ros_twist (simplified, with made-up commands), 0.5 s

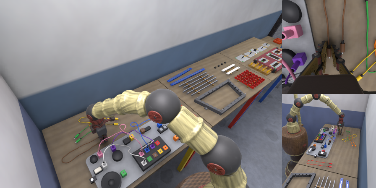R 571 381 850, 1 -5 -100, 98 18 0, 13. Base. Camera 31 411 1755, 64 -31 -70, -38 -92 6

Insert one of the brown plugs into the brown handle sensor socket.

twist: {linear: {x: 0.013, y: -0.065, z: 0.231}, angular: {x: 0.04, y: -0.09, z: -0.47}}
gripper: {position: 0.012}
cmd_vel: {linear: {x: 0.000, y: 0.000}, angular: {z: 0.000}}
